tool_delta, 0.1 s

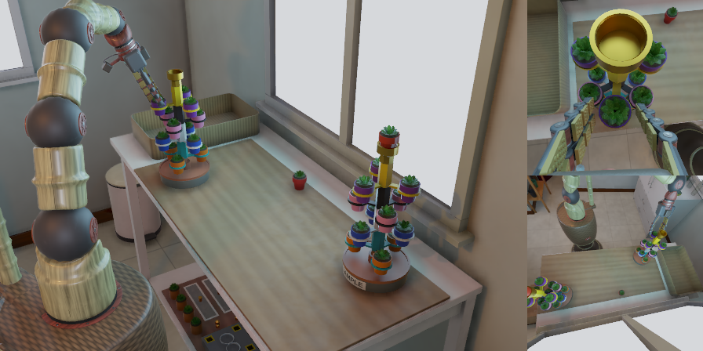R -354 675 1671, 35 92 14, 43 -3 -90, 62. Base. Camera 992, -1 50 87, 100 2 0

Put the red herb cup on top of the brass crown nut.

R499500499 B500500500
